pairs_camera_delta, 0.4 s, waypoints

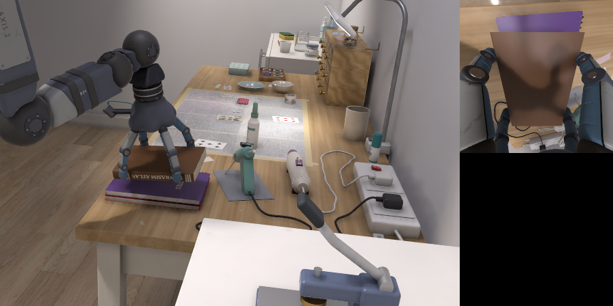R -152 14 1144, 8 86 50, 82 -34 45, 150, tips 0 -86 145, 82 4 147, 6 81 148, -82 -4 147. Base. Camera 1281, 7 -93 -36

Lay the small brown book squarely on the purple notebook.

position x=-3 y=+15 z=+39 rotation rx=-8.3 ry=-7.6 rz=+5.1 grip=-15 thumb thumb_x=+3 thumb_y=+28 thumb_z=+5 index index_x=-34 index_y=-26 index_z=+3 middle middle_x=-26 middle_y=-33 middle_z=+2 ring ring_x=+38 ring_y=+26 ring_z=+3 | base forward=+0 left=+0 turn_left=+0.0
